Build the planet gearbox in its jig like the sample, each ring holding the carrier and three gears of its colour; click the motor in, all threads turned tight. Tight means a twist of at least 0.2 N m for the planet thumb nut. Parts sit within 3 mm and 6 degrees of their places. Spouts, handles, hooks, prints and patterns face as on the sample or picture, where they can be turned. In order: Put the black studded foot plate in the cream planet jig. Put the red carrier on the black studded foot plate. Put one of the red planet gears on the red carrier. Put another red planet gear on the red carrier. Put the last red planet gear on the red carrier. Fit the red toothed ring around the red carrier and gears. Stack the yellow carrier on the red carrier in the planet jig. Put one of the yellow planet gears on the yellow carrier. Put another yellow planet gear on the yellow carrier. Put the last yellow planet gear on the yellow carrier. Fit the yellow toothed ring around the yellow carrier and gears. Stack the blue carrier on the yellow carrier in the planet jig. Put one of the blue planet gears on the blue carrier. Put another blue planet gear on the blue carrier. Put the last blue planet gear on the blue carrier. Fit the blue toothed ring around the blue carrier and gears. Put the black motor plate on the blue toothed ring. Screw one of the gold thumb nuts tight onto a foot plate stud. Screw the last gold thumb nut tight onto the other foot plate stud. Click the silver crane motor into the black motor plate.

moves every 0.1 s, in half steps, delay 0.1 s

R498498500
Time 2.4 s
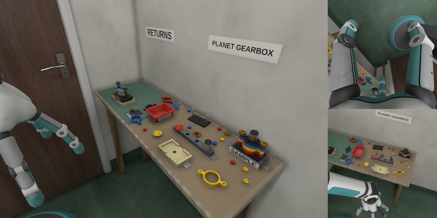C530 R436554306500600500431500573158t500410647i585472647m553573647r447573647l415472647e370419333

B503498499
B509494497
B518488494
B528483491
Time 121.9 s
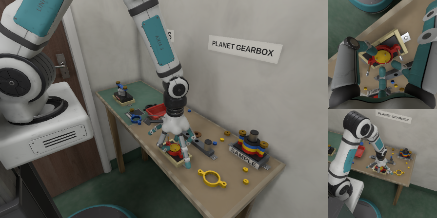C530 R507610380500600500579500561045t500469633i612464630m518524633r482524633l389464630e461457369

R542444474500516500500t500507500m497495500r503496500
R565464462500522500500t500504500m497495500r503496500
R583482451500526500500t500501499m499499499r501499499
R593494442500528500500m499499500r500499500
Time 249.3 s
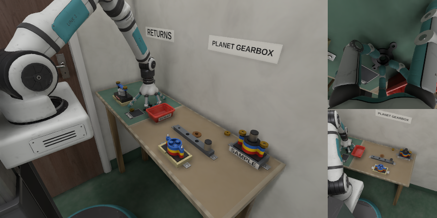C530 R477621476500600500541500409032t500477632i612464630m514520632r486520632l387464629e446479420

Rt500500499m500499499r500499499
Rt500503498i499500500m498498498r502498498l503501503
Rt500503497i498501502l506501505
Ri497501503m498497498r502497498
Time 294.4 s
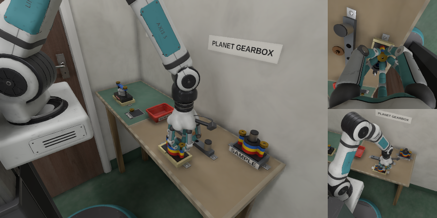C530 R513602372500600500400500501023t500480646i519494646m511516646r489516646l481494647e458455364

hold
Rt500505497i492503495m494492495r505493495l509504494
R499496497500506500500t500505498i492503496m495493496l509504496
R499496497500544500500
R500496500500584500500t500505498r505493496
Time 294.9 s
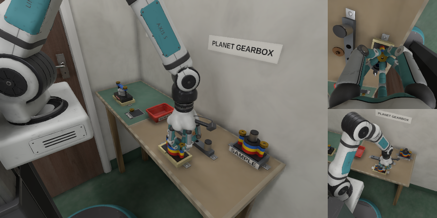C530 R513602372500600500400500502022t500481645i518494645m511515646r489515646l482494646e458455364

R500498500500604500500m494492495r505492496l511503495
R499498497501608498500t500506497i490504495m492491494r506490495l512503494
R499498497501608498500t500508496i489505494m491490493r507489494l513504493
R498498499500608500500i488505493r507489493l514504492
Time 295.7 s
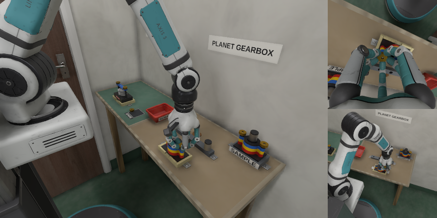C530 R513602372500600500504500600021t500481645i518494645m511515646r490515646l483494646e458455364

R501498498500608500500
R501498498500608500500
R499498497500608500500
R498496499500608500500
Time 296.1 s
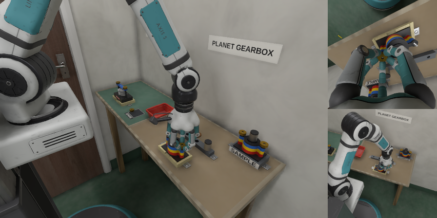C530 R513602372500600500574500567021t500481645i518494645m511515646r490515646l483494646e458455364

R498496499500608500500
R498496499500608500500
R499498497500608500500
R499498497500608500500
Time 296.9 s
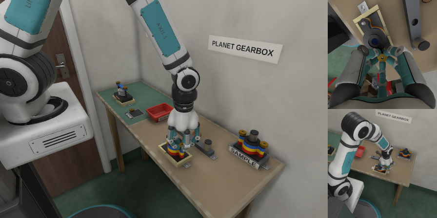C530 R513602372500600500572500431021t500481645i518494645m511514646r490515646l483494646e458455364

R501498498500608500500
R501498498500608500500
R498496499500608500500
R498496499500608500500
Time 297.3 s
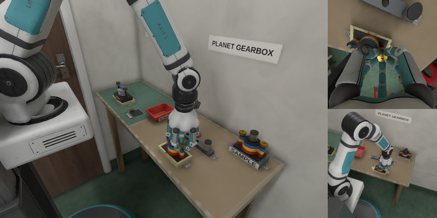C530 R514602372499600500501500400021t500481645i518494645m511514645r490515646l483494646e458455364

R499496497498608499500i489506494m491490493r506489493
R499498497498608499500
R498498499500608500500
R499496497500600500500t500506497i491504495m493492495r505492495l511503494
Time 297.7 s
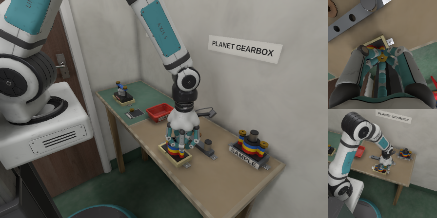C530 R513602372500600500422500437021t500481645i518494645m511515646r489515646l483494646e458455364

R499494497500564500500t500502499i497501498m498497498r502497498l504501498
R498492499500518500500t500499500i500499500m501500500r501500500l499500500
R498494499500460500500i501500500m501500500r500501500
R501496498501414498500t500499500i501500500m501500500
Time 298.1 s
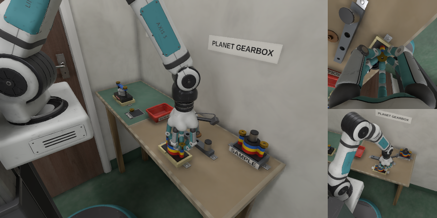C530 R513602372499600500406499466024t500480646i519494646m511516646r488516646l481493647e458454364

R501498498501396498500t500499500i501500500m501501500r500501500l500500499
R499498497500392500500r499501500l499500500
R498498499500392500500
R498498499500392500500l499500500
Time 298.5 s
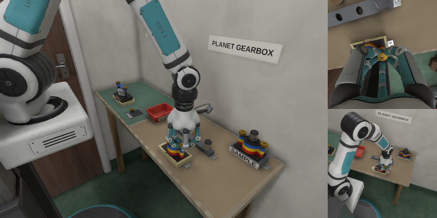C530 R514601372500600500456500410026t500479646i520494646m512517646r488517646l480493646e458454364

R498500499500392500500
R499500497500392500500t500499500i502499500m501501500r499501500l498499500
R499498497500392500500t500498500m501502500r499502500
R498498499502392501500l498500500
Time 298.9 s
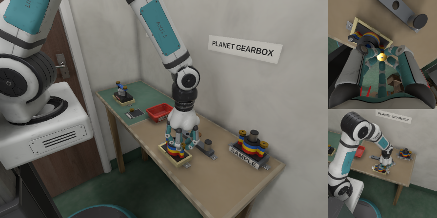C530 R514602372500600500523500403027t500479646i520494646m513517646r487517646l480493646e458454364

R498498499502392501500t500498501i502499501
R499498497500392500500
R499498497500392500500
R498498499500392500500
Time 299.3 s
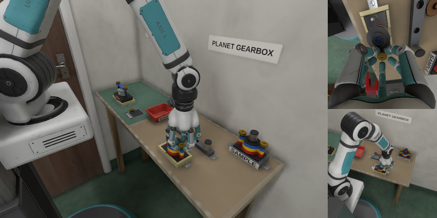C530 R514601372500600500591500458031t500476647i522492646m514519646r486519646l478493646e457454364

R498500499500392500500
R498500499500392500500
R498498499500392500500
R499498497500392500500m501501500
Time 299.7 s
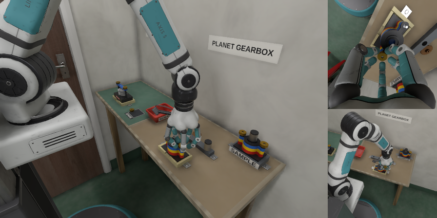C530 R513602372500600500597500526031t500476647i522492647m514519646r486519646l478493646e458454364

R499498497500392500500
R499498497500392500500
R498498499500392500500
R498498499500392500500
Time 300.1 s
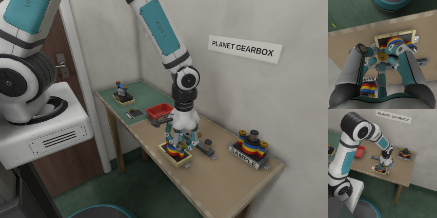C530 R513602372500600500540500592032t500476647i522492647m514520646r486519646l478493646e457454364

R498498499500392500500
R498498499502392501500
R498498499502392501500
R499500497500392500500
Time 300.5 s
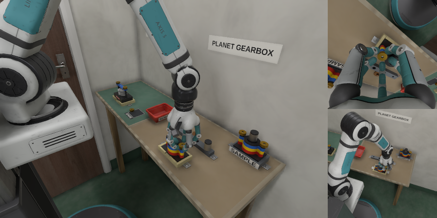C530 R513601372500600500472500596032t500476647i522492647m514520646r486519646l478493646e457454364

R499500497500392500500
R498498499500392500500
R498498499500394500500
R498498499501400498500t500502500i499501500m499499500r501499500l501500500
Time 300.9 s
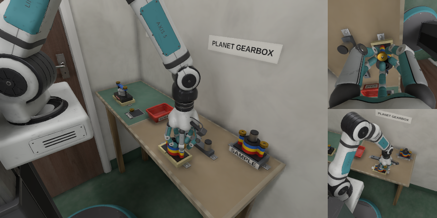C530 R513602372500600500407500538032t500476647i522492647m514520646r486519646l478493646e458454364

R499500497503436499500t500505500i496502500m498497500r503497500l504501500
R499502497500476500500t500505500i495502500
Rm497497500r502497500l504501500
Rt500502499i498501499m499498499r501498499l502501499
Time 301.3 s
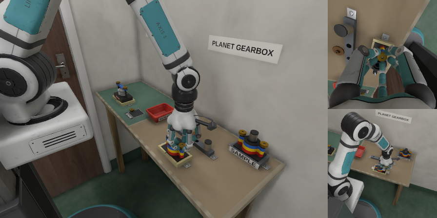C530 R513602372500600500400500500025t500480647i519494647m513517646r488517647l480494646e458454364

R498500499t500505497i494502496m496495497r504494496l506502497
Rt500507496i490503494m495493495r506491494l509503495
hold
Ri492502496r505492496
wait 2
R499498497500522500500i492503496
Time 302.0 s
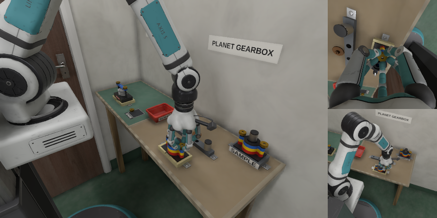C530 R513602372500600500400500501022t500482646i518494646m511515645r489516646l482494646e458455364

R499498497500562500500
R498498499500590500500
R498498499500600500500
R498498499500602500500t500507496i490504494m494493495r506490494l510503494
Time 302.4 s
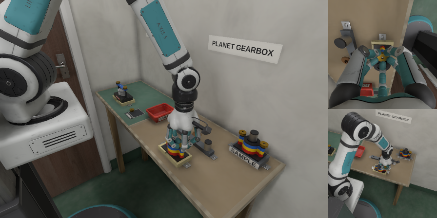C530 R513602372500600500408500538022t500482646i518494646m512515645r489516646l482494646e458455364

R498498499500600500500t500509496i488504494m493492495r507489493l512503494
R498498499500600500500t500509495i488504493m492492494r507488492l512503493
R499498497500602500500r507488493
R499498497498602499500
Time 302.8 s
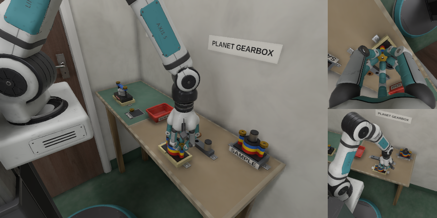C530 R513602372500600500458500591021t500482646i517494645m511515645r490516645l483494645e458455364

R500498500498600499500
R500498500500600500500
R498498499500602500500
R499498497500602500500
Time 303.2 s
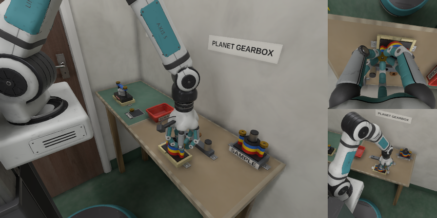C530 R513602372500600500521500598021t500482646i517494645m511515645r490516645l483494645e458455364

R498498499500600500500
R498498499500600500500
R499498497500602500500
R499496497500580500500t500504498i494502497m496496498r504494497l506501497
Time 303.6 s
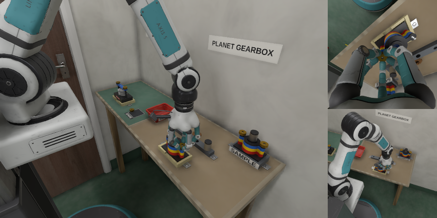C530 R513602372500600500587500550021t500482646i517494645m511515645r490516645l483494645e458455364

R498494499500540500500t500501500i499500500m499500500r500499500l501500500
R498492499500488500500t500499500i501500500m500501500r499500500l499500500
R499494497501438498500r499500500
R499496497501410498500t500499499i501500499m501501499r500501499l499500499
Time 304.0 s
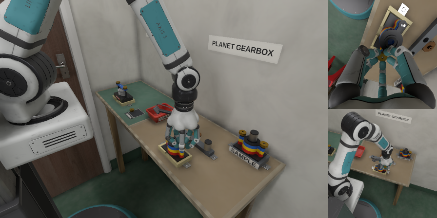C530 R513602372500600500598500521023t500481646i519494646m512516645r489516646l481494646e458454364

R498498499500402500500r499502500
R500500500500400500500t500498500i502499500r499502500
R501500498500400500500t500497501i502499501m501502501l498499501
R499498497500400500500i502499501m501502502r498501501l497499502
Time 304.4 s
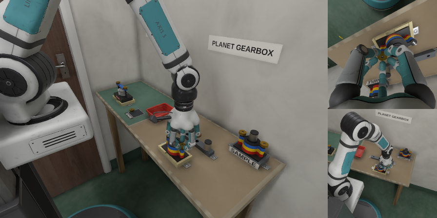C530 R513601372500600500569500573025t500480645i519494645m512517644r488517646l481494645e457454364

R498498499500400500500t500498501i502499501
R498498499500400500500r499501501
R498498499500400500500t500499500m500501500r499501500
R498498499500400500500i501500500
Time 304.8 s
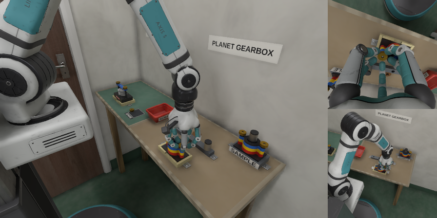C530 R514602372500600500493500600030t500477647i522493646m514519646r486518647l478493647e457454364

R498500499500400500500
R499502497500422500500
R499504497500462500500
R499504497
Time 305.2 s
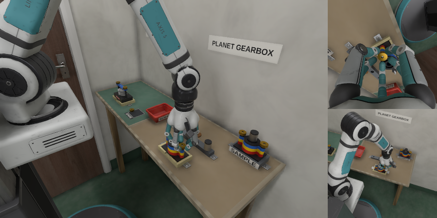C530 R513602372500600500435500576031t500476646i522493646m514519646r486519646l478493647e458454364

R498502499
hold
hold
Rt500503500i498501500m499498500r502498500l503501500
Rt500505500i496501500m498497500r503497500l504501500
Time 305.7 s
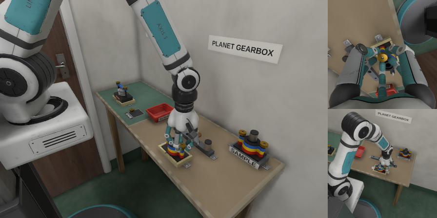C530 R513603372500600500429500570031t500476646i522493646m514519646r486519646l478493647e458455364

Rm498497500r503496500
Rt500501500i499500500m500499500r501499500
Rt500504498i495502497m497495497r503495497l507502497
Rt500508496i489504495m494491495r506491494l512504494
Rt500510494i486505492m491488492r508488492l515505491
Rt500509495i487504493m492489493r508489493l513504492
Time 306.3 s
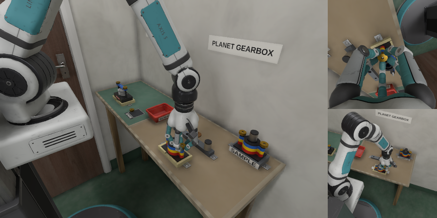C530 R513603372500600500429500570022t500482646i518494646m511516645r489515645l483494646e458455364

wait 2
Rt500513493i482506489m488484489r511484489l519506488
Rt500515492i479507487m487482487r513482487l521507486
R499498497500510500500t500515491i479507486m487482486
R499498497500530500500l522507486
R499498497501546498500
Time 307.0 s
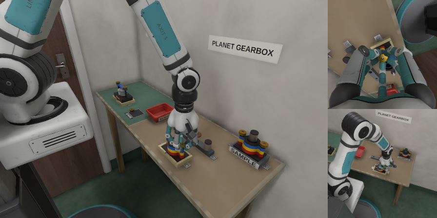C530 R513603372500600500433500574020t500483645i517494645m511515645r490515645l483495645e458455364

R498496499501552498500t500512493i482506489m488485489r510484489l519505488
R498496499500552500500t500509495i486505492m490488492r508487492l515504492
R498498499500552500500i486506492
R501498498500552500500
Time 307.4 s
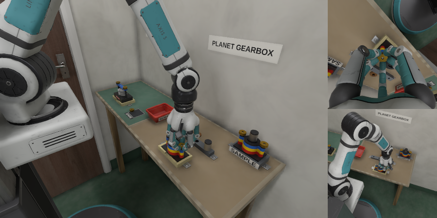C530 R513603372500600500465500594021t500482645i517493645m512515645r490515645l483495646e458455364

R499498497500552500500m489489492l516503491
R498498499500552500500
R498496499500552500500
R500496500500552500500
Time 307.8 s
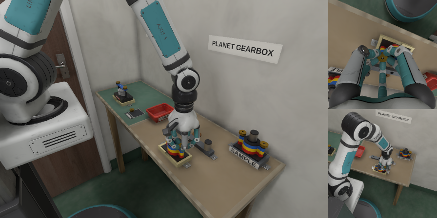C530 R513603372500600500502500600021t500482645i517493645m512515645r490515645l483495646e458455364

R498498499501552498500t500512494i484508490m488487490r508485490l518504489
R499498497501554498500t500513492i482509488m486485488r510482488l521504487
R499498497500554500500t500515491i480510486m485483486r511481486l523505485
R500498500500552500500
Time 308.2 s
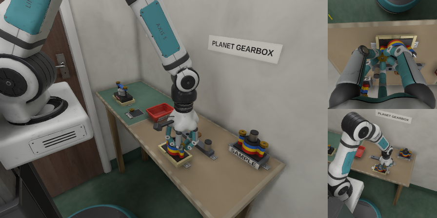C530 R513603372500600500540500592021t500482645i517493645m512515645r490515645l483495645e458455364

R500498500500552500500l523504486
R498498499500552500500m484484487
R498498499500552500500
R498498499500552500500
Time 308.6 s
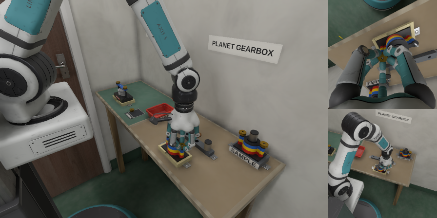C530 R513603372500600500571500570020t500483645i517493645m512514645r490515645l483495645e458455364

R498498499500552500500i481511487r510480487l523503486
R499498497501554498500
R499496497501554498500
R498496499500554500500
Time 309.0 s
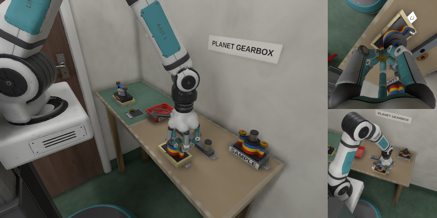C530 R513603372500600500592500538020t500482645i517493645m513514645r491516645l483496645e458455364

R500498500500552500500i481513486m481485486r507479487l523500486
R500498500500552500500
R498498499500554500500
R498498499500554500500i481514486m481486486l523498486
